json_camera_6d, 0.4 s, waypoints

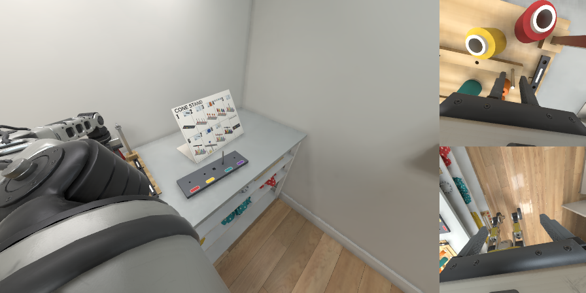R 352 118 111, 0 79 62, 65 47 -60, 110. L -475 71 669, 0 79 62, 77 -39 50, 30. Base. Head 49 38. Camera 553, 0 -79 -62
{"right": {"position": [0.352, 0.118, 0.111], "rotation": [0.760, -0.400, 0.513, 0.650, 0.469, -0.598], "gripper": 0.110}, "left": {"position": [-0.475, 0.071, 0.669], "rotation": [-0.634, -0.476, 0.609, 0.773, -0.390, 0.500], "gripper": 0.030}, "base": [0.000, 0.000, 0.000], "head": [0.863, 0.663]}

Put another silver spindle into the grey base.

{"right": {"position": [0.352, 0.118, 0.111], "rotation": [0.760, -0.400, 0.513, 0.650, 0.469, -0.598], "gripper": 0.110}, "left": {"position": [-0.475, 0.070, 0.668], "rotation": [-0.634, -0.477, 0.609, 0.773, -0.390, 0.500], "gripper": 0.000}, "base": [0.000, 0.000, 0.000], "head": [0.863, 0.663]}
